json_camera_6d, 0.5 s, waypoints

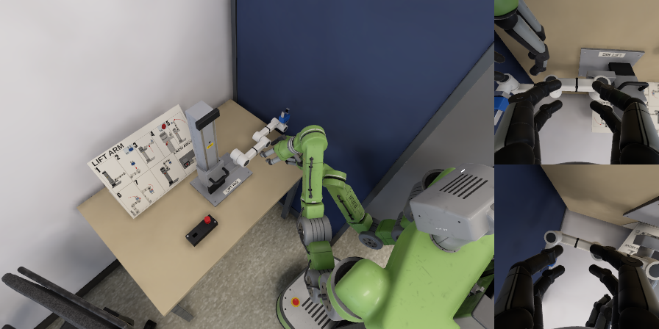R 173 -80 1203, -62 -55 56, -71 69 -10, 40, tips 18 -28 147, 18 28 147, -18 28 147, -18 -28 147. L 93 -50 1111, -46 11 88, -67 62 -42, 45, tips 18 31 147, 18 -31 147, -18 -31 147, -18 31 147. Base. Camera 1860, 2 -55 -83
{"right": {"position": [0.173, -0.080, 1.203], "rotation": [0.333, 0.461, 0.823, -0.713, 0.694, -0.101], "gripper": 0.040, "thumb": [0.018, -0.028, 0.147], "index": [0.018, 0.028, 0.147], "middle": [-0.018, 0.028, 0.147], "ring": [-0.018, -0.028, 0.147]}, "left": {"position": [0.093, -0.050, 1.111], "rotation": [0.589, 0.780, 0.212, -0.665, 0.617, -0.421], "gripper": 0.045, "thumb": [0.018, 0.031, 0.147], "index": [0.018, -0.031, 0.147], "middle": [-0.018, -0.031, 0.147], "ring": [-0.018, 0.031, 0.147]}, "base": [0.000, 0.000, 0.000]}

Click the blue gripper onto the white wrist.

{"right": {"position": [0.086, -0.010, 1.137], "rotation": [0.682, -0.021, 0.731, -0.210, 0.952, 0.224], "gripper": 0.023, "thumb": [0.018, -0.021, 0.146], "index": [0.018, 0.020, 0.145], "middle": [-0.018, 0.020, 0.145], "ring": [-0.018, -0.020, 0.145]}, "left": {"position": [-0.001, 0.054, 1.084], "rotation": [0.651, 0.749, 0.124, -0.641, 0.630, -0.439], "gripper": 0.041, "thumb": [0.018, 0.028, 0.146], "index": [0.018, -0.029, 0.147], "middle": [-0.018, -0.029, 0.147], "ring": [-0.018, 0.029, 0.147]}, "base": [0.000, 0.000, 0.000]}
